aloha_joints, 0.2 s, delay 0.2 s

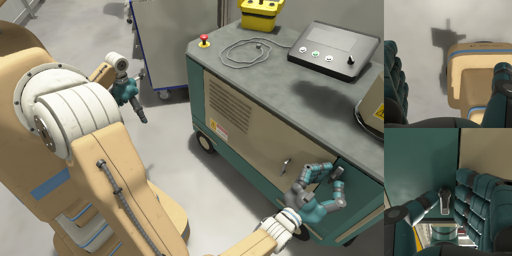R joints -10 40 72 -140 -30 96, 503 -631 600, 97 -23 0, 23 97 1, 28, tips 0 -30 181, 43 24 184, 14 24 184, -14 24 184, -43 24 184. L joints 8 3 110 4 -115 94, 389 241 519, -8 0 -100, 0 -100 0, 156, tips 0 97 180, 43 -93 183, 14 -93 183, -14 -93 183, -43 -93 183. Torso joints 310. Camera -22 -551 1303, 48 45 -75, 62 -78 -7
[0.140, 0.057, 1.918, 0.064, -2.008, 1.633, 1.00, 0.000, 0.097, 0.180, 0.043, -0.093, 0.183, 0.014, -0.093, 0.183, -0.014, -0.093, 0.183, -0.043, -0.093, 0.183, -0.177, 0.695, 1.253, -2.452, -0.521, 1.675, 0.18, 0.000, -0.030, 0.181, 0.043, 0.024, 0.184, 0.014, 0.024, 0.184, -0.014, 0.024, 0.184, -0.043, 0.024, 0.184, 0.310]

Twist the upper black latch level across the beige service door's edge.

[0.140, 0.058, 1.918, 0.066, -2.008, 1.635, 1.00, 0.000, 0.097, 0.180, 0.043, -0.093, 0.183, 0.014, -0.093, 0.183, -0.014, -0.093, 0.183, -0.043, -0.093, 0.183, -0.170, 0.700, 1.238, -2.487, -0.525, 1.713, 0.05, 0.000, -0.018, 0.181, 0.043, 0.015, 0.184, 0.014, 0.015, 0.184, -0.014, 0.015, 0.184, -0.043, 0.015, 0.184, 0.310]
